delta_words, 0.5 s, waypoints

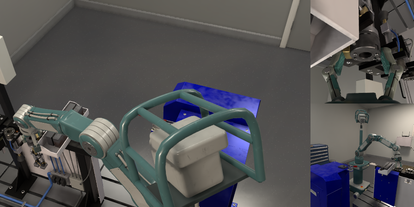R -498 1129 945, -19 93 30, -85 -1 -52, 50. Base. Camera 2109, 0 70 71, 100 0 0

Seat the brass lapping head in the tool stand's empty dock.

R right 0 tipaway 0 open 10 B500500500
